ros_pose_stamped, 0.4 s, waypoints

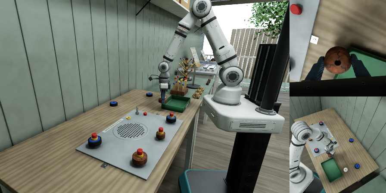R 432 -105 76, 0 0 -100, 0 -100 0, 57. Base. Camera 525 928 448, 3 -95 -32, -100 -3 2
pose: {position: {x: 0.4320, y: -0.1045, z: 0.0765}, orientation: {x: 1.000, y: 0.002, z: -0.001, w: 0.002}}
gripper: {position: 0.0569}
base: {forward: 0.0000, left: 0.0000, turn_left: 0.000}

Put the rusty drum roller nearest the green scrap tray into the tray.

pose: {position: {x: 0.3393, y: -0.1501, z: 0.0623}, orientation: {x: 1.000, y: 0.002, z: -0.001, w: 0.002}}
gripper: {position: 0.0437}
base: {forward: 0.0001, left: 0.0000, turn_left: 0.000}
